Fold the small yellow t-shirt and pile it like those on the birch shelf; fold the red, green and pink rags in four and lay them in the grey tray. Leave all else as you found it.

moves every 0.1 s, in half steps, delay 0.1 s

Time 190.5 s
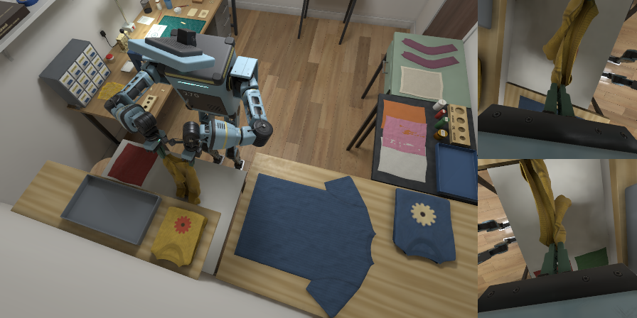C563 R388756382506596473468476408004e327731440 L426756370480596481525524594004e508730393

R509528529 L510528531507500498500
R509530529506500500500 L510528528507502498500
R507528528507500498500 L509528526507502498500e511508502
R509528526507498498500e492512506 L509528526507500498500
R509528526505498497500 L509528526505500497500
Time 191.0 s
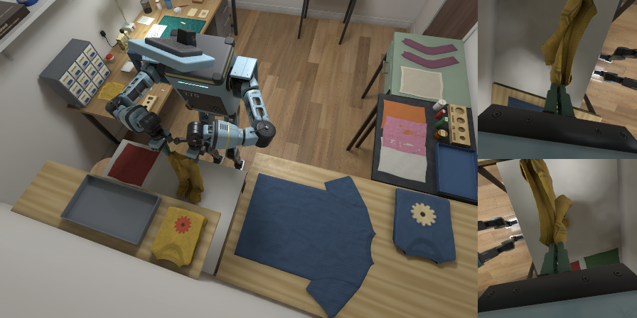C563 R390763389507597478468481407004e326736442 L428763377481597486526518595004e511733394

R509526526505498497500 L509528526505502497500
R509530526507500498500 L509530526507502498500
R507528525506500500500 L509528526507500498500
R509528526506498500500 L509528526505500497500
R509528526507498498500 L509528526505502497500
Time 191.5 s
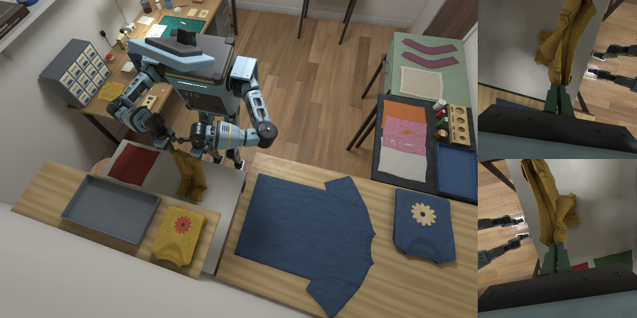C563 R393771396509598483469486406004e324740443 L430771384483598492527513595004e513736395

R509528526507500498500 L509528526506502500500
R509528526507500498500 L509528526506500500500
R509528526505498497500 L509528526505500497500
R507528528505498497500 L509528526505502497500
R506530527506500500500 L509530526507502498500
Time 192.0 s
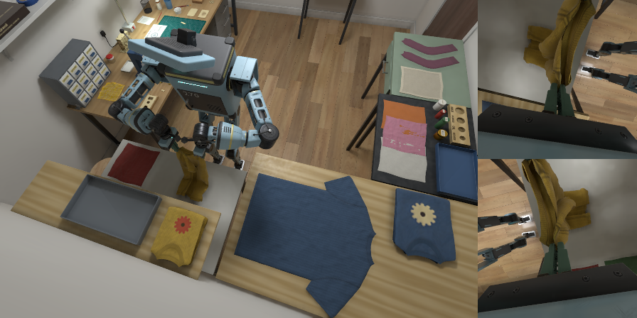C563 R395780404512599489470493405004e323746445 L433780392485599497529507596004e516742396

R507530525506500500500 L509528526507500498500
R509528526507498498500 L509528526507500498500
R506526524 L509526524
R506522521504500498500 L508524521504500498500
R505516515504500498500 L505516515504500498500
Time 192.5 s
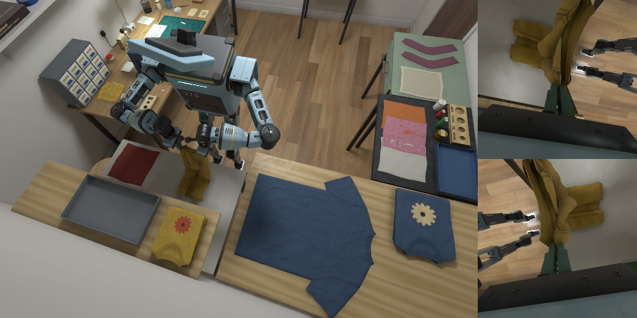C563 R397787410513599493471497404004e322750446 L435787398486599502529502596004e518745397

R505510510 L504510511
R502506504
L501502501
L500500500501502499500
hold
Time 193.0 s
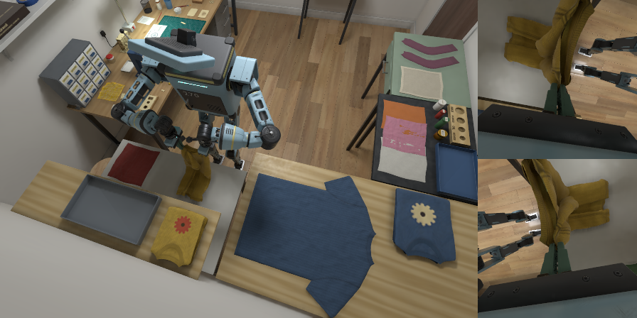C563 R397788412514599495471499404004e322752447 L435788400487599503529501596004e518747398

L500500500500500500500
R500500500501500501500
hold
hold
hold
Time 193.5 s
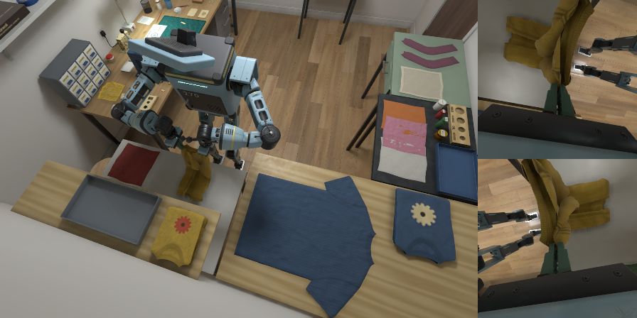C563 R398788412513599495471499404004e323752447 L435788400487599504529500596004e518747398

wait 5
R497502495501500499500 L498502493501500499500
R495506488 L496506486
R493512481504500498500 L493510481504500498500
R491514474506498500500 L491514474504502498500
R490516469506498500500 L490516469504502498500
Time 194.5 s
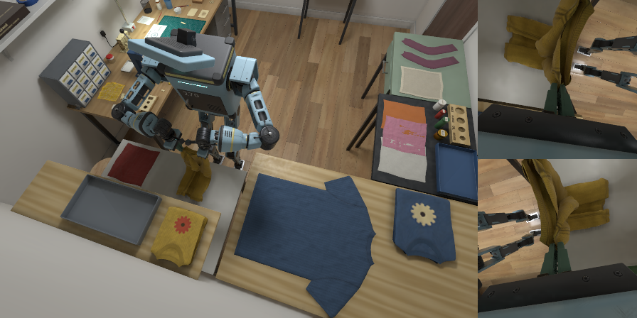C563 R396790409514599498471502404004e323753447 L434790397488599506529498596004e517747397

R488518468504500498500 L488518468506500500500
R487518470504500498500 L490518469507500498500
R490518469507498498500 L491520468
R490520469507498498500 L491520468504502498500
R490522469504500498500 L491522468505502497500
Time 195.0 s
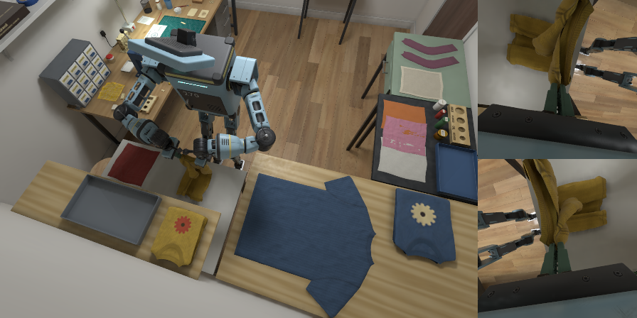C563 R393796399516599504472508404004e326754445 L431796388489599512530492595004e512750396

R488522471504500498500 L490522469505500497500e478500494
R490522472507500498500 L490522472507500498500
R491524471507498498500 L491522471507500498500
R491524471507498498500 L491524471504502498500
R490526472507500498500 L491526471504502498500
